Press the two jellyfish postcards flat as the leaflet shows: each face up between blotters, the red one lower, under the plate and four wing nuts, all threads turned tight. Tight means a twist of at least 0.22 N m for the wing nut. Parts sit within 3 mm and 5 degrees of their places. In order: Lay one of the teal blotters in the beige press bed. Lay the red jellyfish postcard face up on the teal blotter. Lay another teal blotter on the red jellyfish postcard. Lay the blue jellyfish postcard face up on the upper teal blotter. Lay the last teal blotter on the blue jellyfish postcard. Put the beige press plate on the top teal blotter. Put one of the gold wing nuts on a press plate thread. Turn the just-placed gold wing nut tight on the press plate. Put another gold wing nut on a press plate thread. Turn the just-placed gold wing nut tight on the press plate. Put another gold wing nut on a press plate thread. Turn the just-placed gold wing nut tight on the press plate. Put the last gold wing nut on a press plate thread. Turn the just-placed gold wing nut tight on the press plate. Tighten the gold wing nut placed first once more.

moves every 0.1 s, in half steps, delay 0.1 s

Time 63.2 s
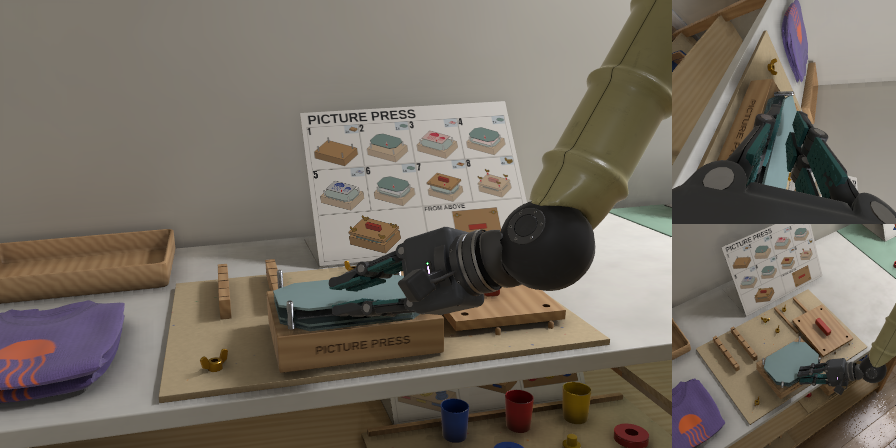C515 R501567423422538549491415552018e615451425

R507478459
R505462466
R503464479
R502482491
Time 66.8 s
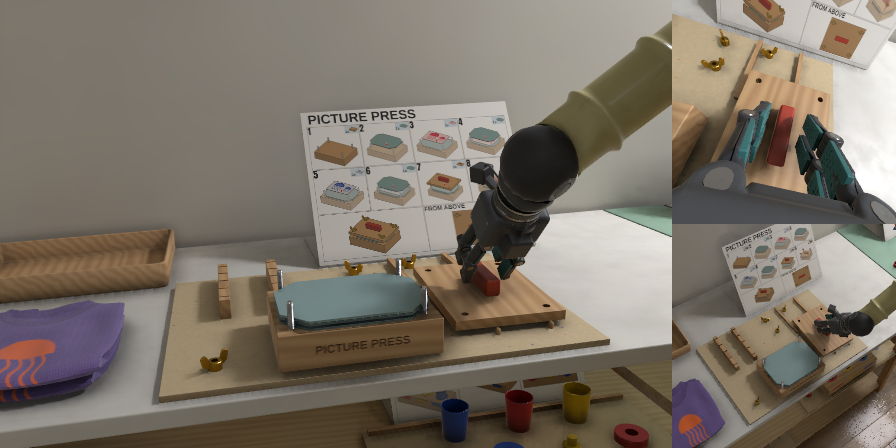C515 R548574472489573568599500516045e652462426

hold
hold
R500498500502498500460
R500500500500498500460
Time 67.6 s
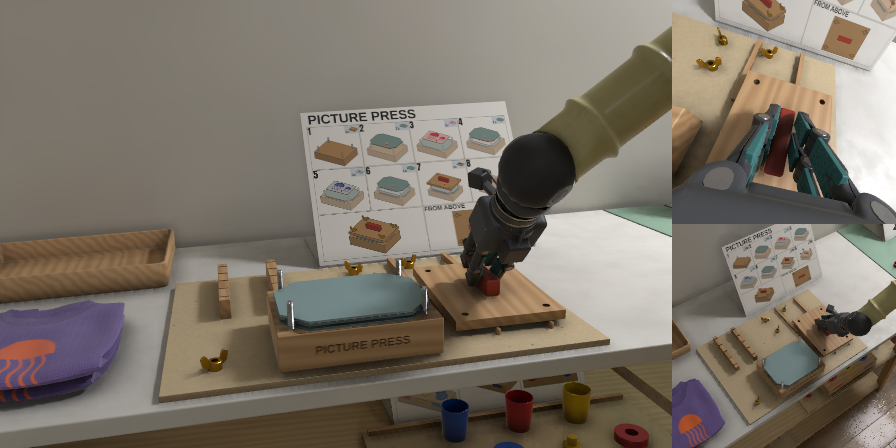C515 R548576474488572568599500517022e652463427

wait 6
R498474498
R495448497500496498500
R485430489495482495500
R473420480490468494500
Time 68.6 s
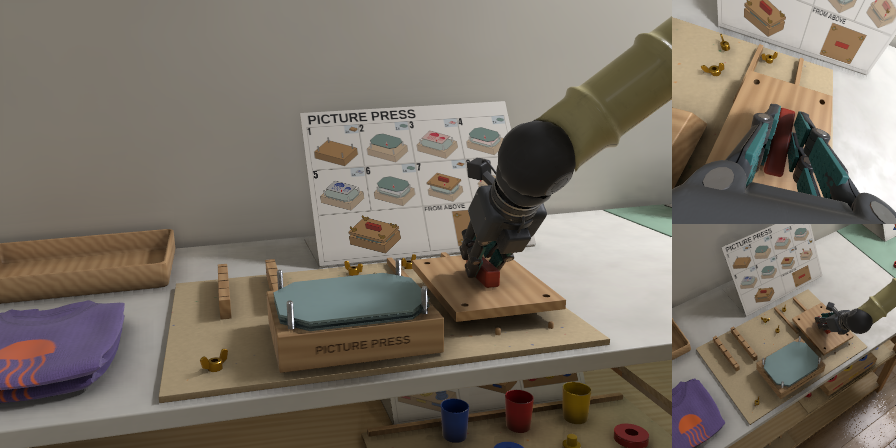C515 R548571474488573568598499518022e653460425

R466418475488458492500
R463426474488454492500
R463434474488452492500
R463442474488450494500
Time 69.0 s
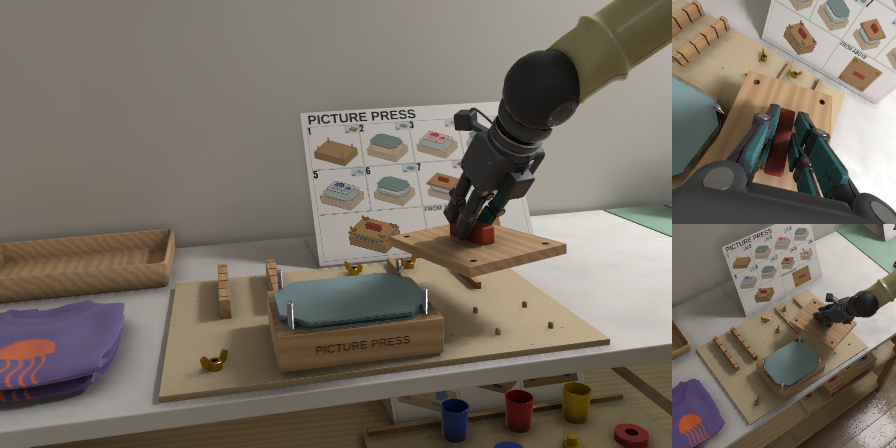C515 R541555469474579556589497546022e657446417

R463452474491448496500
R463462474494450499500
R461472474496450501500
R463484474497450503500
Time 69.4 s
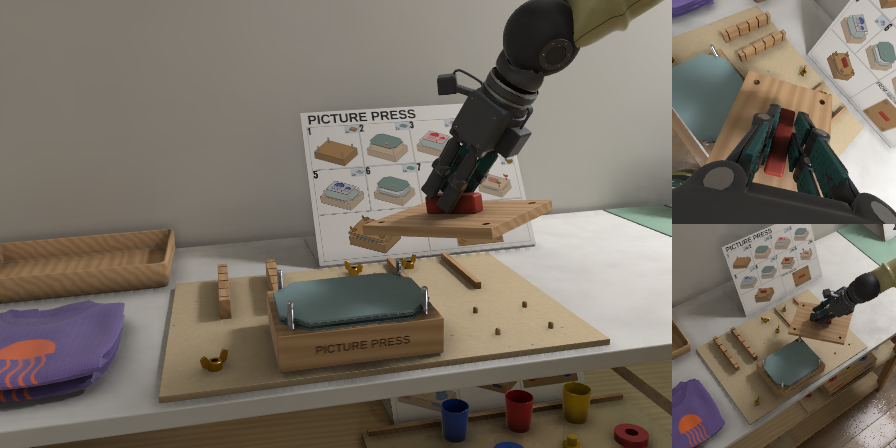C515 R533544463459583537565498576022e659439412

R463498474497450505500
R465508473497448507500
R466518475498450509500
R465528473500450510500
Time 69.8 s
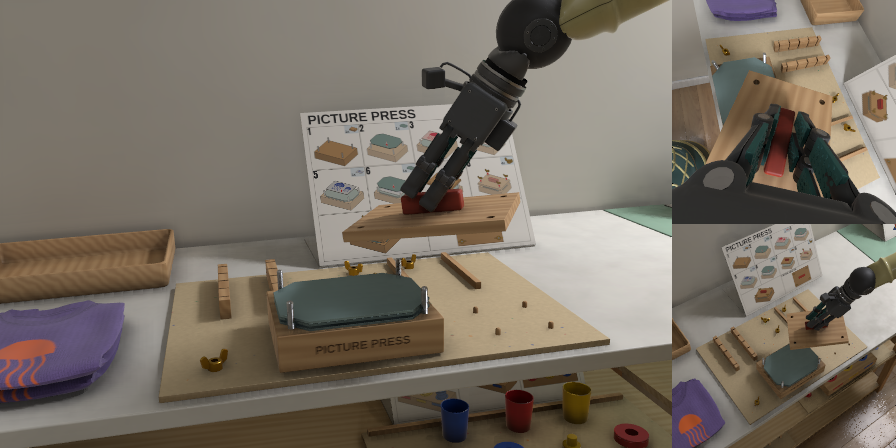C515 R525543457446583517531501595022e664451417

R463534474501452514500
R465538473501454514500
R472536478501462514500
R479528482500470510500
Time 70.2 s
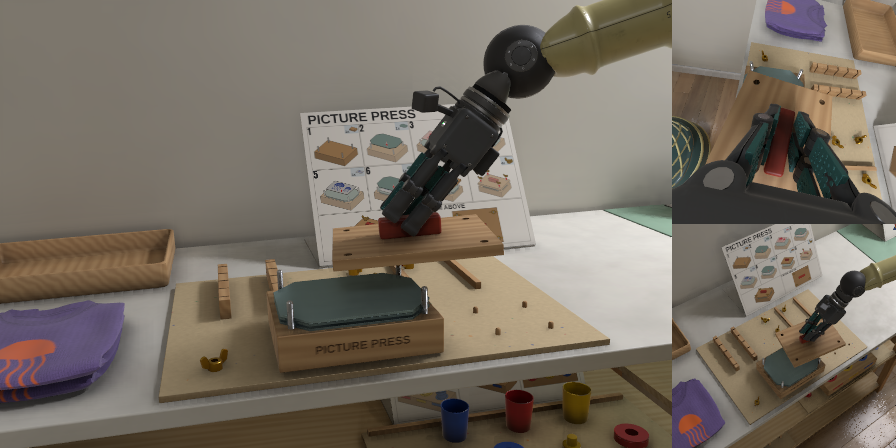C515 R518550451437578496495501600022e667473426

R488514491501484506500
R495504495
hold
hold
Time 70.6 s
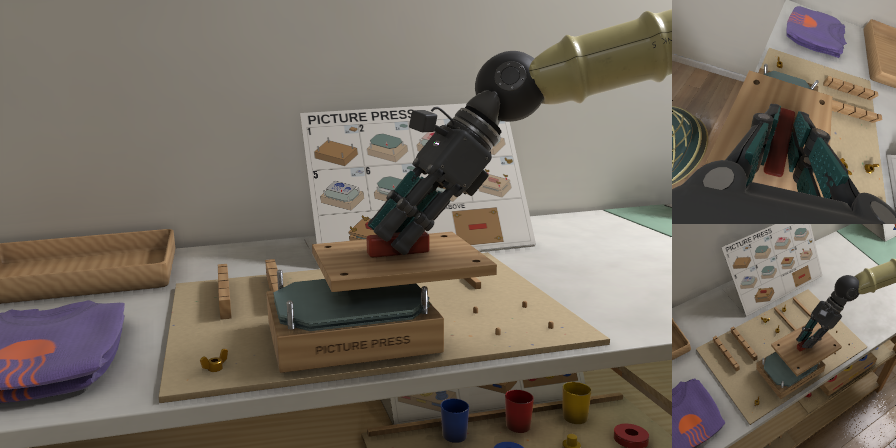C515 R515554449434574487481500598022e666484428

hold
hold
hold
R500500498
R500500500
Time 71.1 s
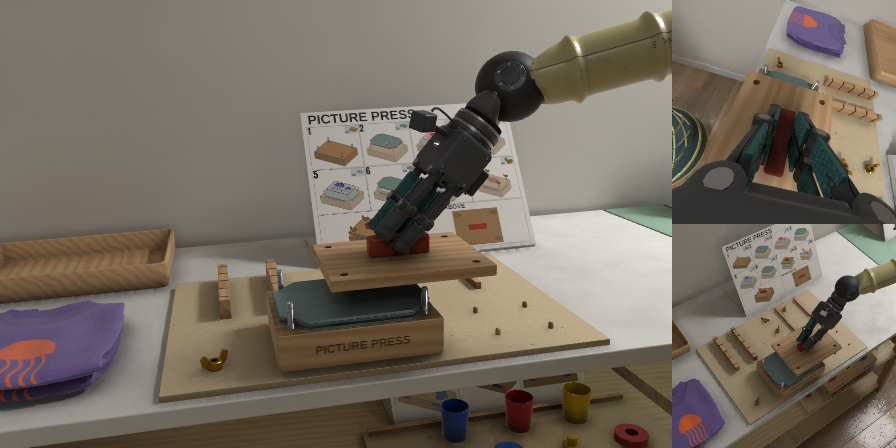C515 R515554449434574488481500598022e666484428

hold
hold
hold
R478498493
R454500488500498500500
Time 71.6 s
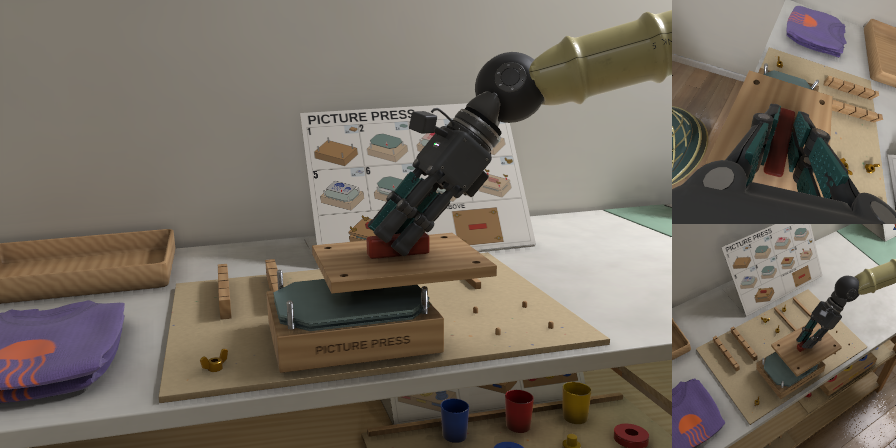C515 R515555449434574487481500598022e666484428

R442502487
R442502489
R452504488
R465508492
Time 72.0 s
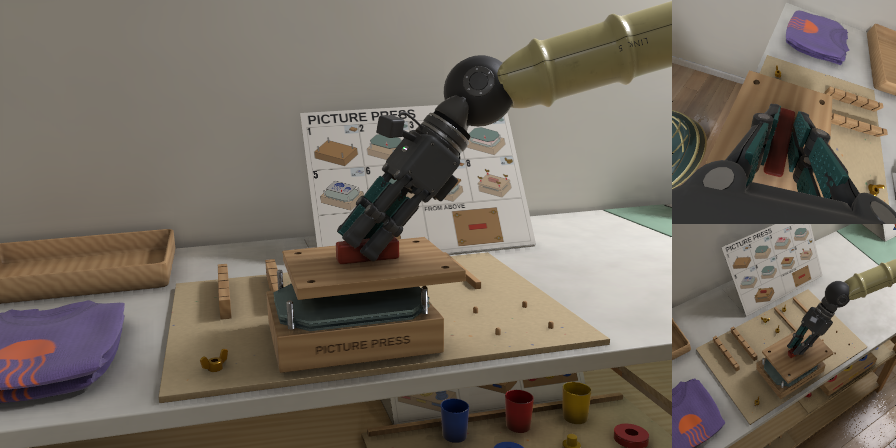C515 R503555446435575487480500598022e655483431

R481510496
R494510499
R500506498
hold
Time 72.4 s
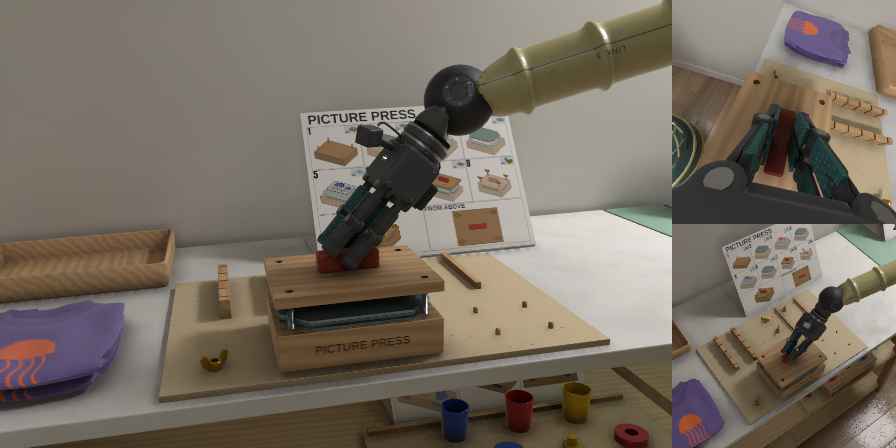C515 R498558445434574487480500598022e651484433

hold
hold
R502508500
R500518500
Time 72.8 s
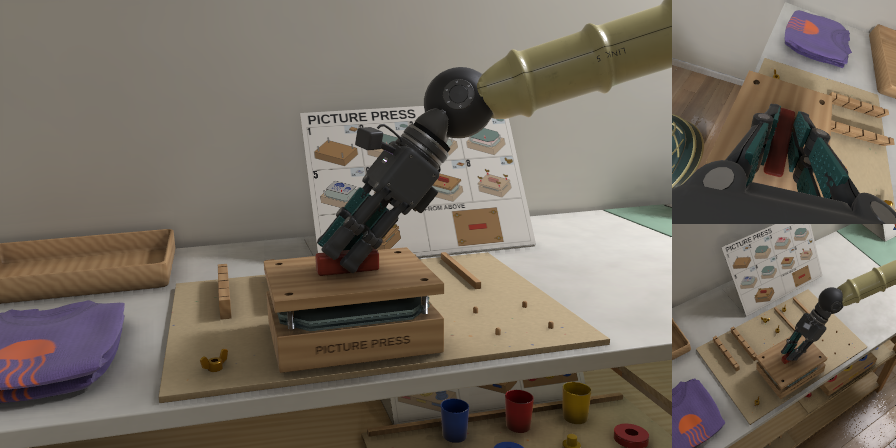C515 R498558445434574487480500598022e650484433

R500522500
R500518500
R500508498
R502502498
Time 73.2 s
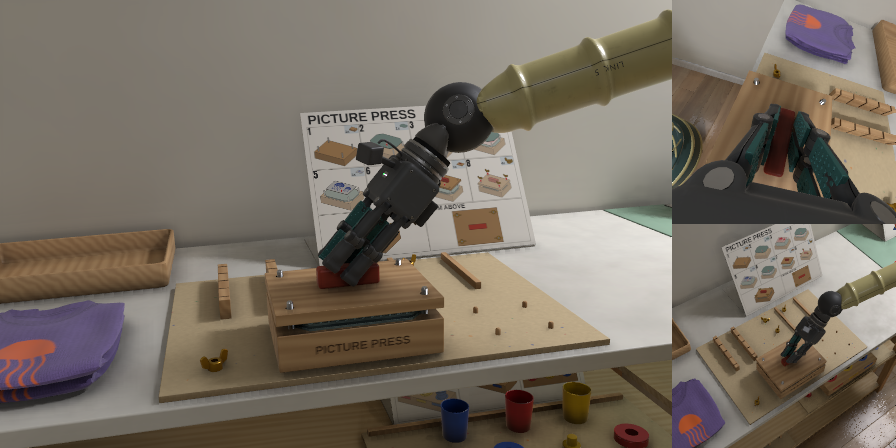C515 R498563445434574487480500598022e650486433

hold
hold
R500498500
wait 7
R500500498500500500523
hold
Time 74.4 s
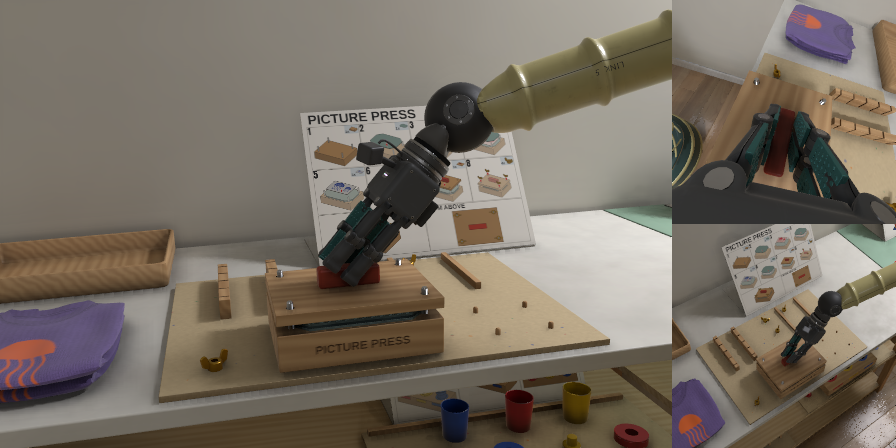C515 R498563445434574487480500598022e650486433

R500500500
hold
R502496500
R508484500
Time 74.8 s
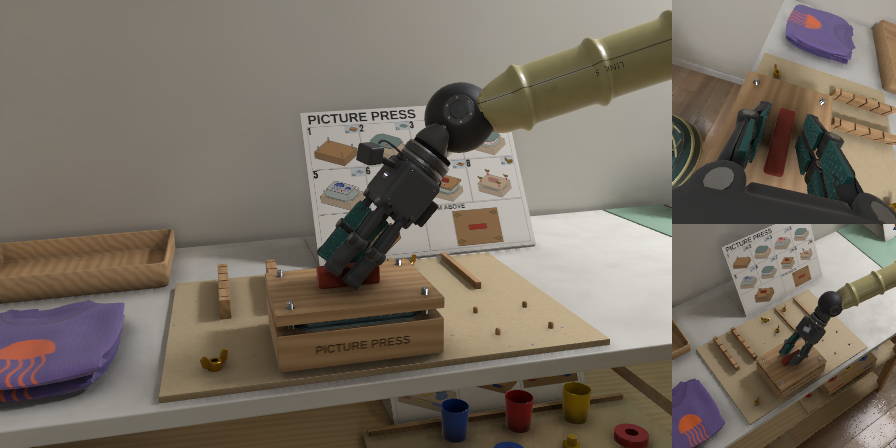C515 R498563445434574487480500598045e650486433

R515470503
R521456503
R524450505
R519458504
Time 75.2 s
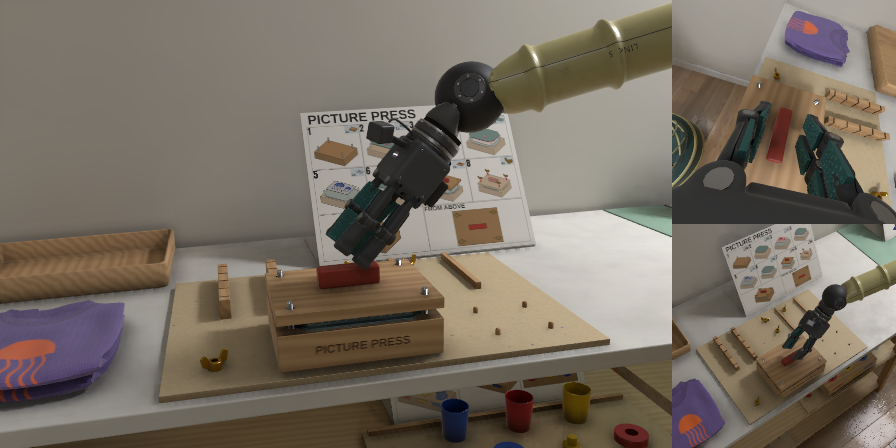C515 R502555446434574487481500598045e654484432

R513468503
R507484503
R502496500
hold
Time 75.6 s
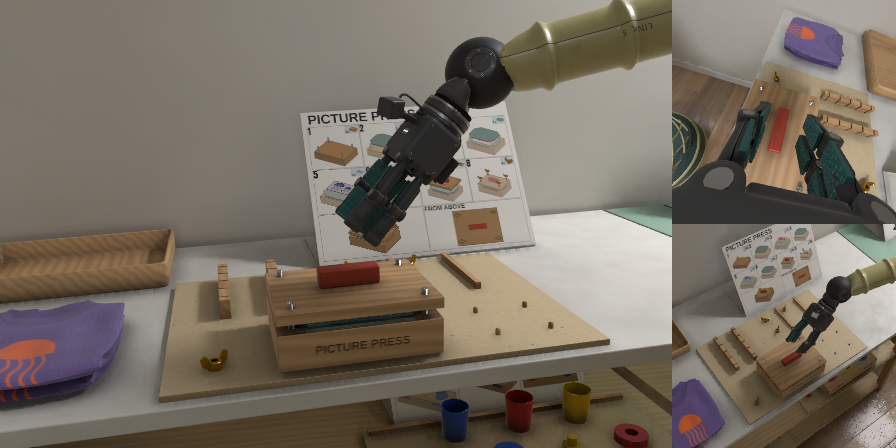C515 R505550447434574487480500598045e658481430

hold
R480494492505494493500
R457490483511490483497
R433488474517484474500
R417492468521478468488
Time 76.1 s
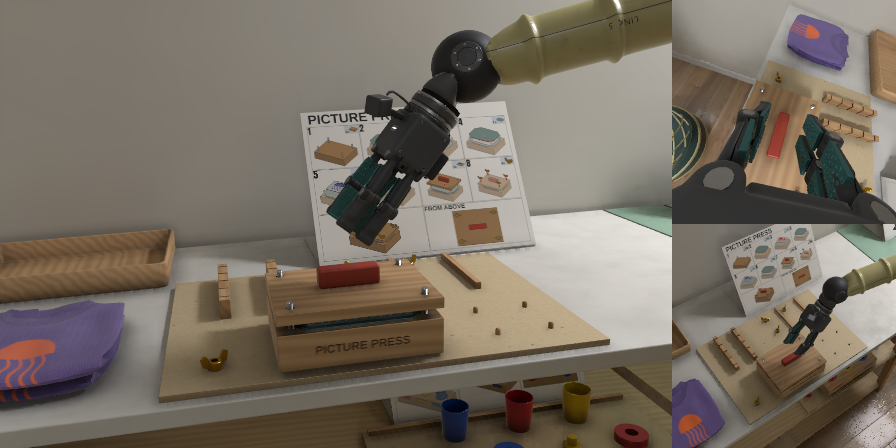C515 R501549445439578487476498597044e651477431

R410506465523476464500
R410522465520476463500e338464492
R412538465518474463500
R416556466517474465500
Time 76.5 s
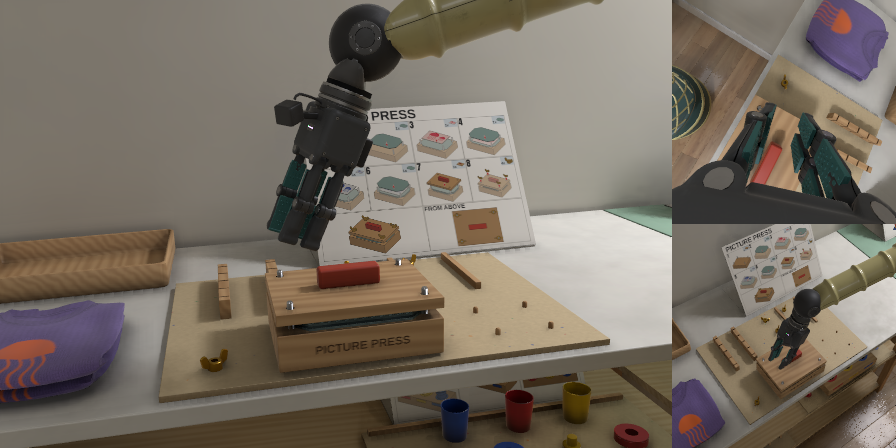C515 R482550438463593492458492590032e619466431

R423568468513476468500
R428576471511478469500
R437574477510482473500
R448568479507484478500
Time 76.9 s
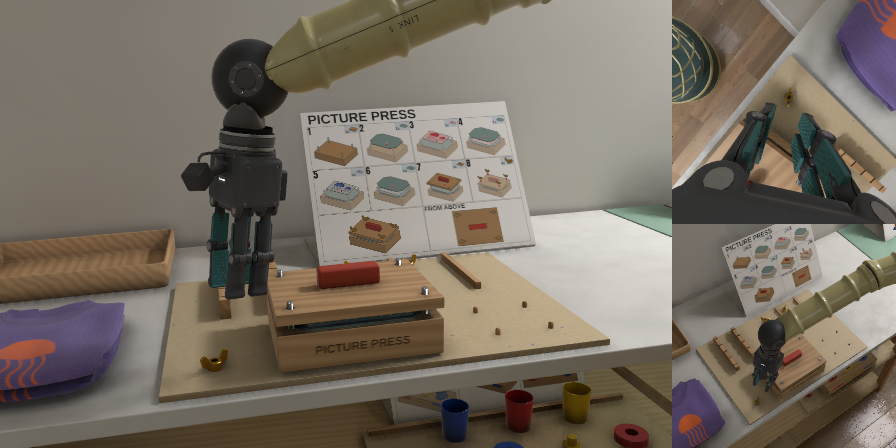C515 R465564431489599497440496580032e585469426

R470556486506490488500
R491544496
R502524500500500500500
hold
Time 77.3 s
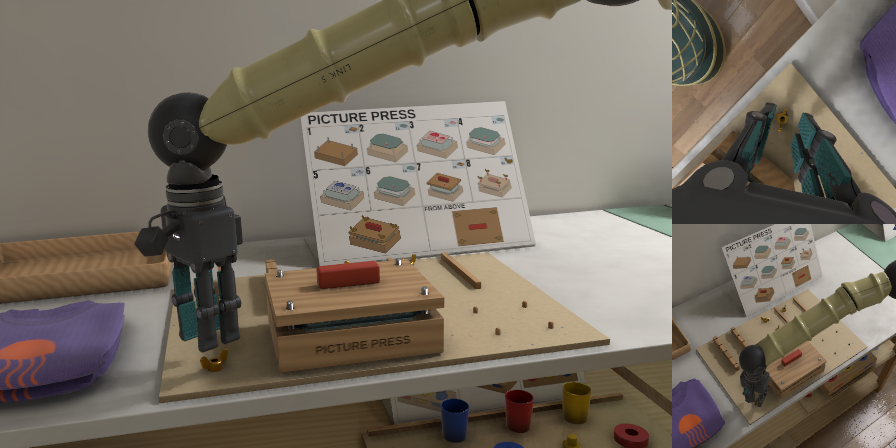C515 R457577428500600500434500575032e570477422

hold
R500500500
hold
hold
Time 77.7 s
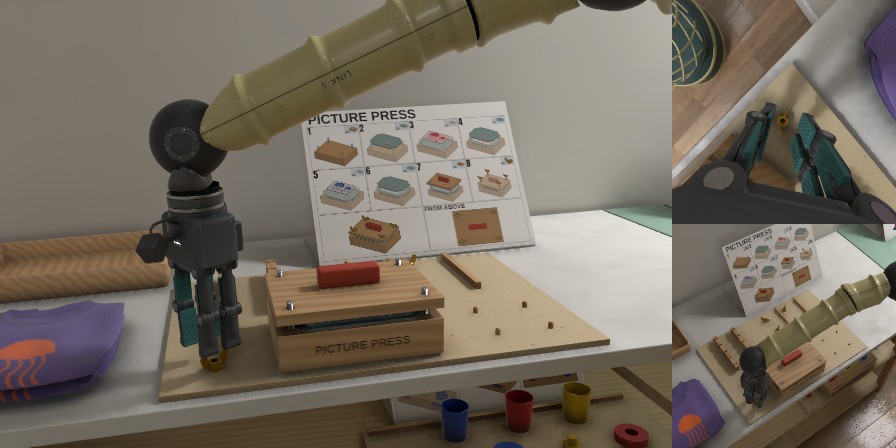C515 R457578428500600500434500575032e570477422

hold
R502498500
hold
R500500502
hold
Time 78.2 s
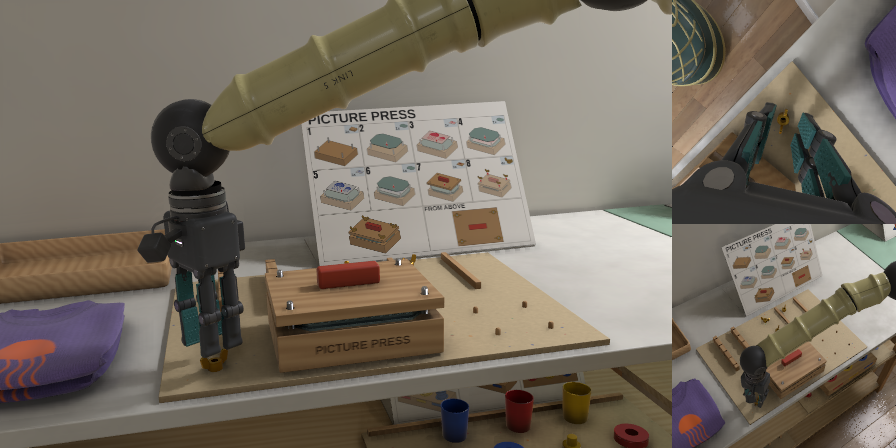C515 R458578428500600500434500575032e570477422

hold
R500500498
Re511528512
Re521554522
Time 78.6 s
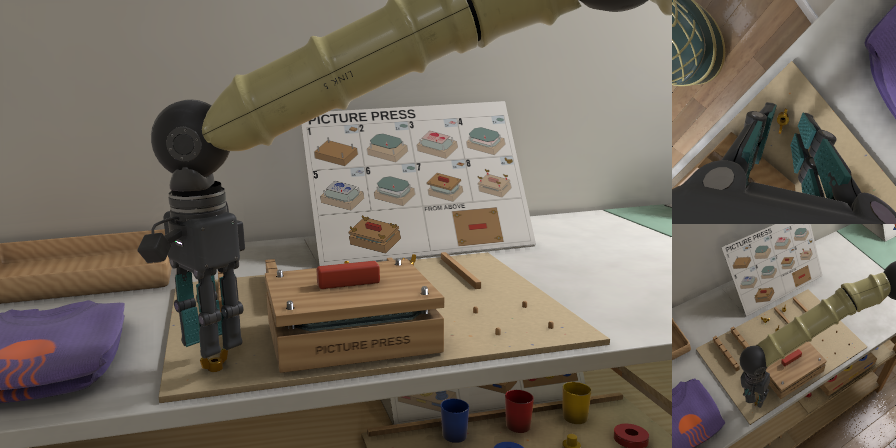C515 R457578428500600500434500575032e570478422

Re521562522
R502502500e519562518
Re516562515
Re511562512
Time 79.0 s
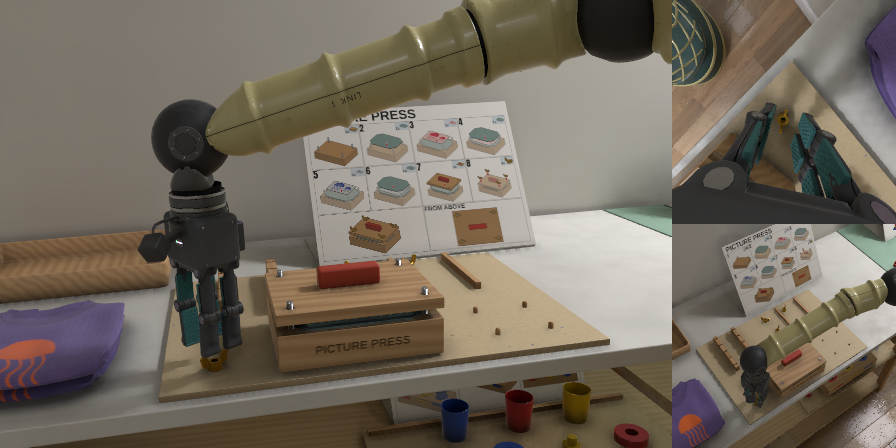C515 R457578428500600500434500575032e574490427

Re510564510
R500502500
Re505568503
Re505570503
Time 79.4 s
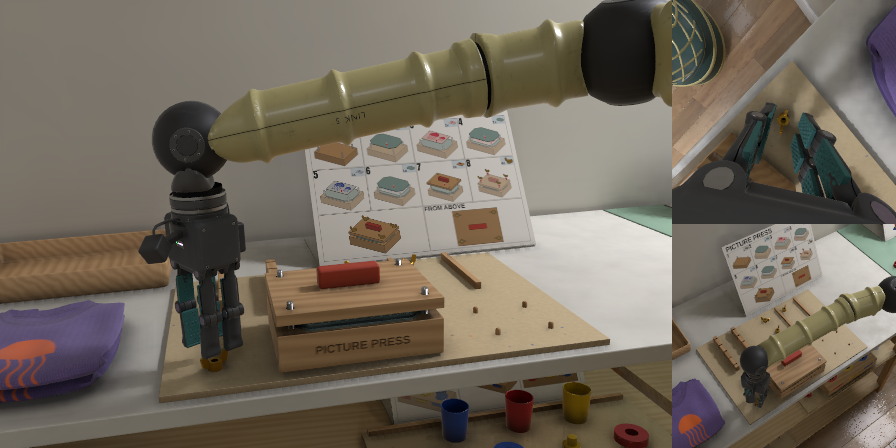C515 R458578428500600500434500575032e577502429

hold
hold
R500498500502500500500
hold
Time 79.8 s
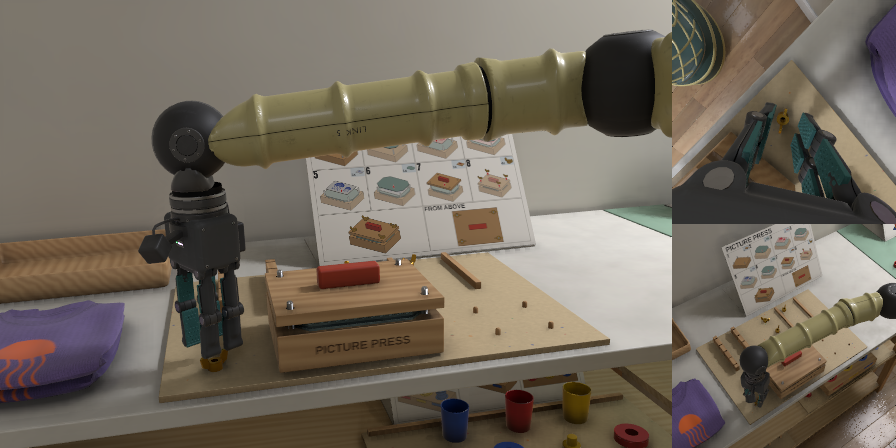C515 R457578429500600500434500575032e578510429

hold
R502514502500496500500
R502526500500494500500
R502532498
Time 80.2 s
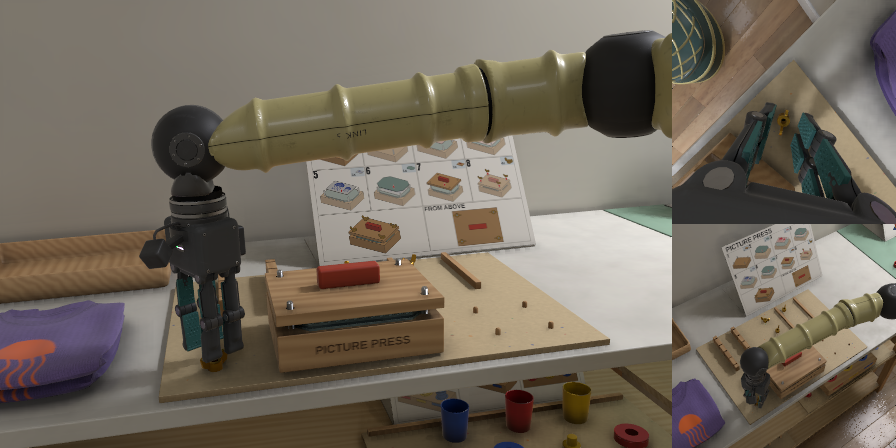C515 R458580428500600500432500574032e578511429

R502528500
R502516500
hold
hold
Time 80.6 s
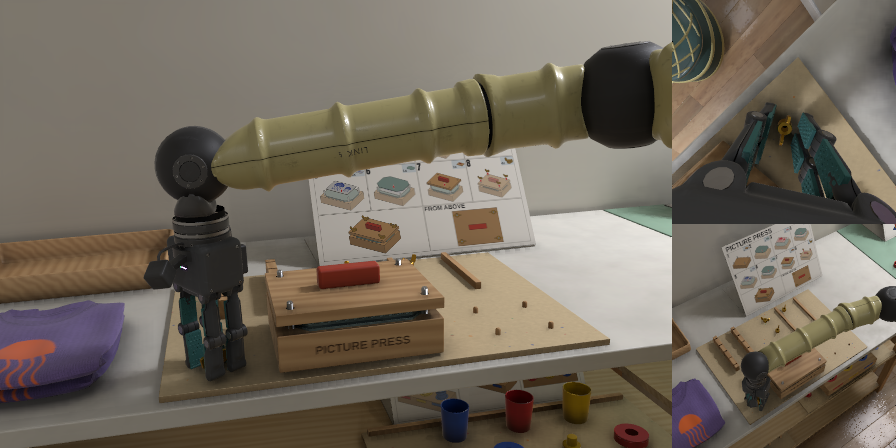C515 R458585428500600500432500573032e578514429

R498498500500498500468
hold
R500500500500500500500
hold
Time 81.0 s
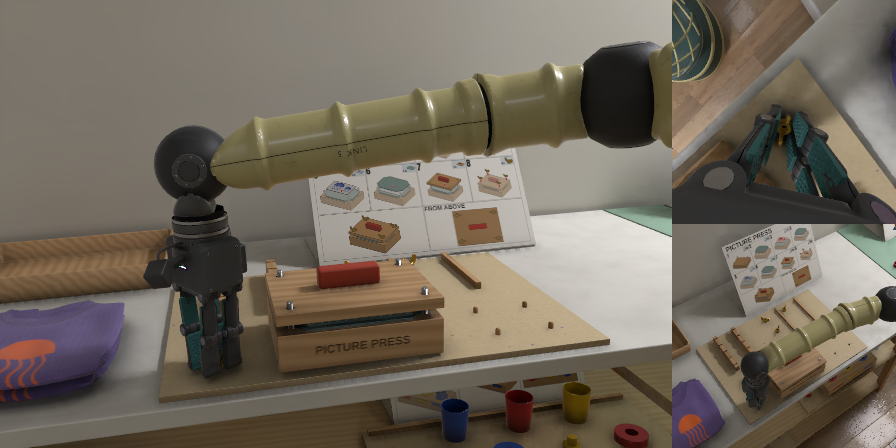C515 R458585428500600500431500573013e577514429

hold
hold
R500476500
R502454500500496500500e507482503
R507450503500476500500e509482504
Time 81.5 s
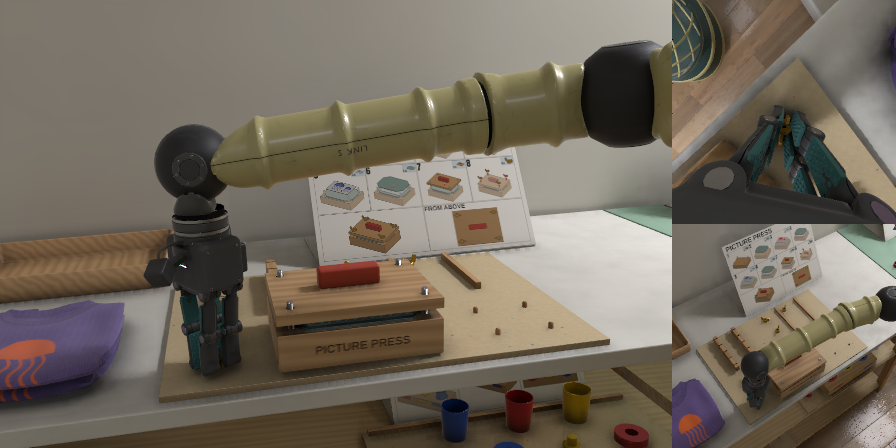C515 R458583428500600500431500573013e578513429

R513464505500454500500
R516468509500438500500
R518468508500432498500
R520470506500432498500
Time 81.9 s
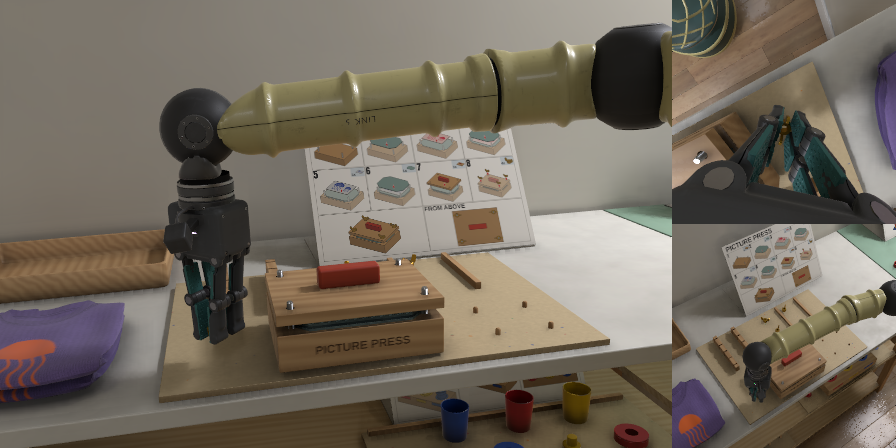C515 R460574430499600501412499548013e581508431

R520474508498430500500
R521474512498430500500
R519472510500432498500e515494505
R518470508500430500500e517492504
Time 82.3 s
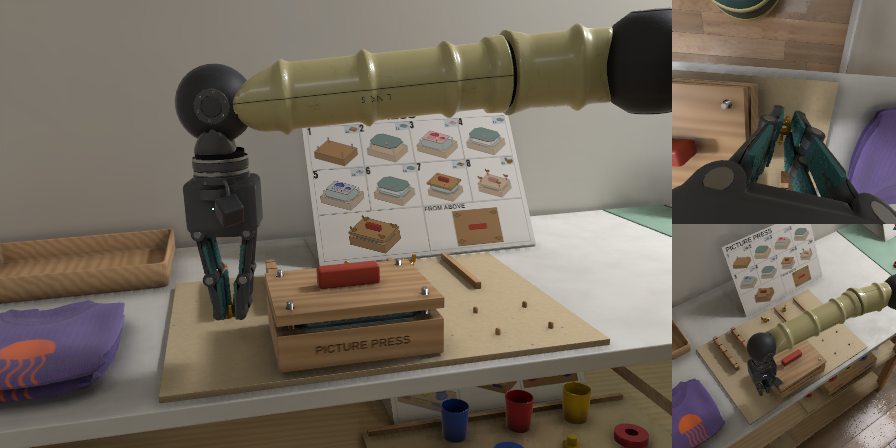C515 R465568431500600500400500497013e586505432

R518474508500432500500e522488505
R518476508500436500500
R516476507500444500500
R513484503500456498500
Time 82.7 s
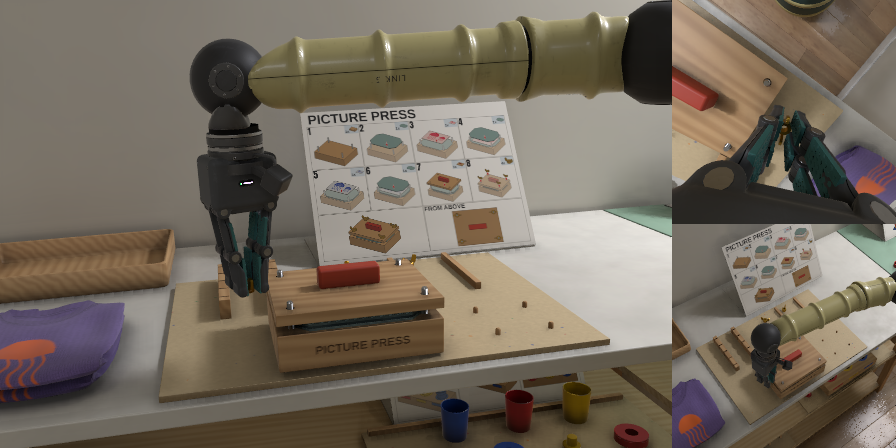C515 R469562434499600500415500447013e590502433

R507486505500470498500
R502494502500484500500
hold
hold
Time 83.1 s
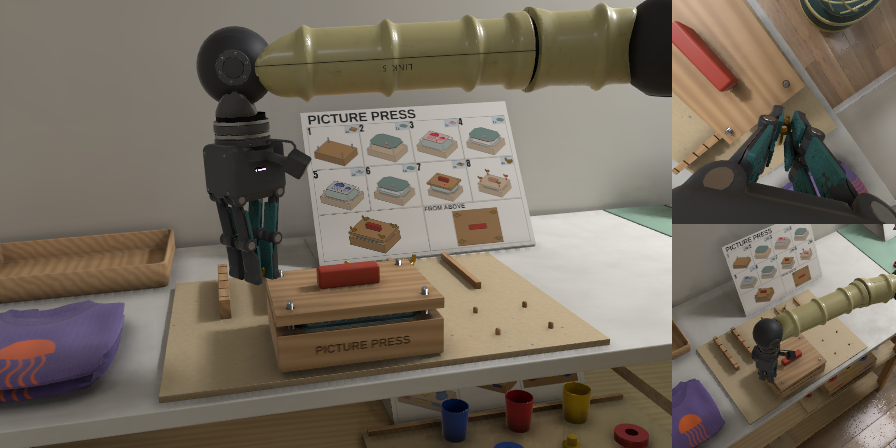C515 R471559434500600500431500428013e591501433

R500498500
hold
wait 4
R516504488
R534510478
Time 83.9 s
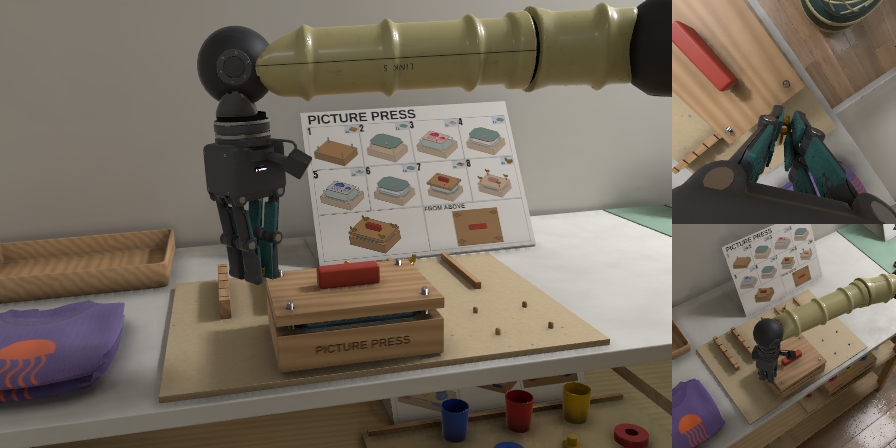C515 R471559434500600500431500428013e592501434

R543512474
R544514476
R530518481
R514520491
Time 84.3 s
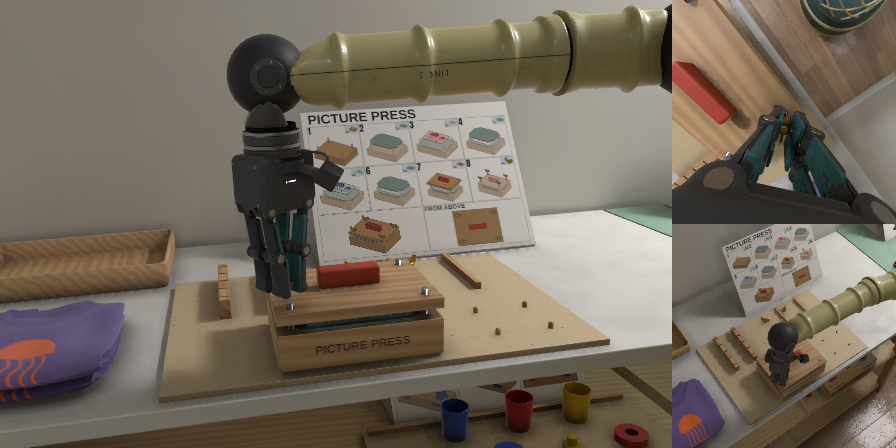C515 R480562428499600501431500428013e600502435

R505516497
R502510500e498516500
R502512500e498516500
R502514500e500506500
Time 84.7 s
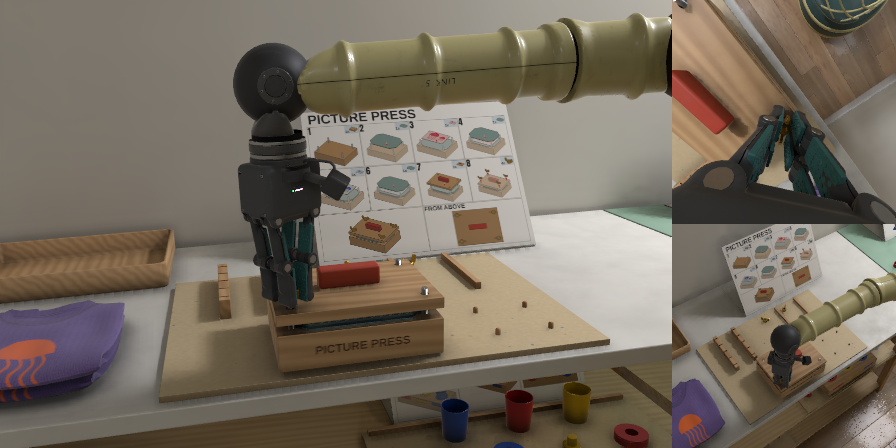C515 R481564428500600501431500428013e602504436

R502516500e500504500
Re498512502
hold
R498512500
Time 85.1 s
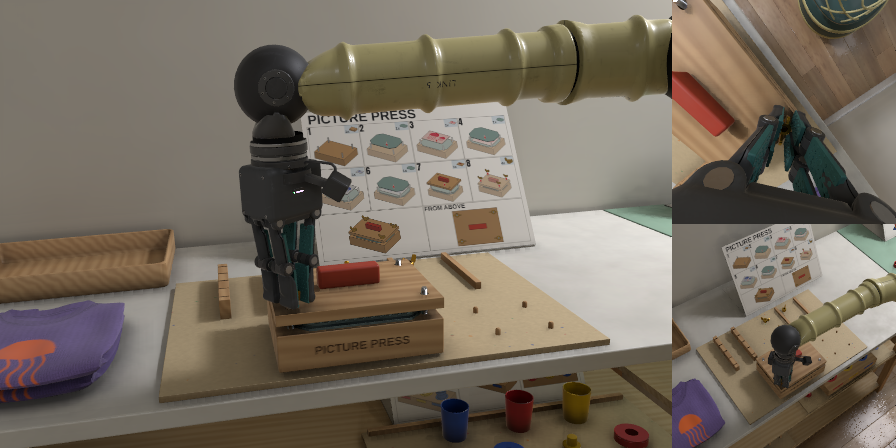C515 R482565428500600500430500428013e602504436

R500510500500506498500
R500510500500542498500
R500510500500582500500
R500510500500600500500e498508500
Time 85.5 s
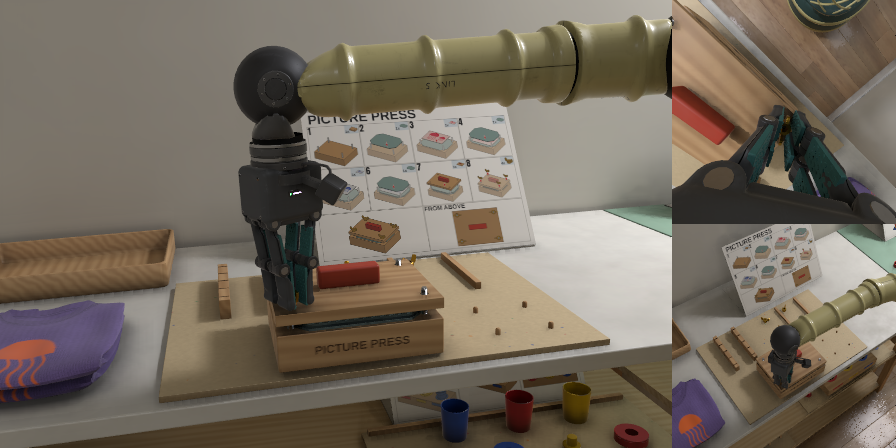C515 R482565428500600500416500445013e602504436

R500510500500602500500e500510500
R500510500500602500500e500504500
R498508500500602498500e500506500
R498508500500604498500
